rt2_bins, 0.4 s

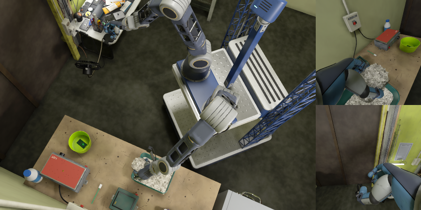R 586 -434 273, 67 21 -71, 30 -95 0, 19, tips 14 18 91, 14 62 92, 5 37 62, -8 34 55. L 657 259 191, 2 -53 -85, -88 -42 24, 62, tips 13 -2 105, 18 -77 105, 3 -77 105, -11 -77 102. Camera 701 503 1545, -16 -35 -93, -93 36 2

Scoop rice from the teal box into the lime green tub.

0 128 128 128 128 128 128 195 128 128 128 128 128 128 128 128 128 128 128 128 187 85 135 125 113 100 105 128 128 128 128 128 128 128 128 128 128 128 128
